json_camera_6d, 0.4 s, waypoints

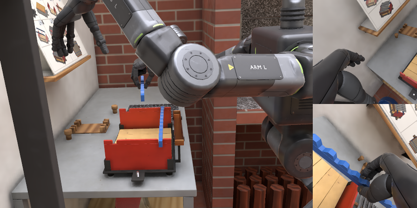R -57 -73 1157, -11 88 46, -99 -8 -10, 7, tips 14 33 124, 23 55 125, 6 54 126, -10 43 56, -22 42 50. L -177 -136 745, 16 88 45, 88 8 -46, 96, tips 15 12 123, 21 -106 124, 4 -106 125, -13 -107 122, -28 -104 102. Base. Camera 1364, -5 -95 -31
{"right": {"position": [-0.057, -0.073, 1.157], "rotation": [0.048, 0.467, -0.883, -0.992, -0.078, -0.096], "gripper": 0.007, "thumb": [0.014, 0.033, 0.124], "index": [0.023, 0.055, 0.125], "middle": [0.006, 0.054, 0.126], "ring": [-0.010, 0.043, 0.056], "little": [-0.022, 0.042, 0.050]}, "left": {"position": [-0.177, -0.136, 0.745], "rotation": [0.438, -0.476, 0.763, 0.884, 0.075, -0.460], "gripper": 0.096, "thumb": [0.015, 0.012, 0.123], "index": [0.021, -0.106, 0.124], "middle": [0.004, -0.106, 0.125], "ring": [-0.013, -0.107, 0.122], "little": [-0.028, -0.104, 0.102]}, "base": [0.000, 0.000, 0.000]}

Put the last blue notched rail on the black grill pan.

{"right": {"position": [-0.120, 0.011, 1.115], "rotation": [-0.043, 0.468, -0.883, -0.992, -0.128, -0.020], "gripper": 0.000, "thumb": [0.014, 0.052, 0.117], "index": [0.022, 0.047, 0.122], "middle": [0.005, 0.045, 0.121], "ring": [-0.011, 0.043, 0.056], "little": [-0.021, 0.041, 0.051]}, "left": {"position": [-0.177, -0.136, 0.745], "rotation": [0.438, -0.475, 0.763, 0.884, 0.075, -0.460], "gripper": 0.096, "thumb": [0.015, 0.012, 0.123], "index": [0.021, -0.106, 0.124], "middle": [0.004, -0.106, 0.125], "ring": [-0.013, -0.107, 0.122], "little": [-0.028, -0.104, 0.102]}, "base": [0.000, 0.000, 0.000]}
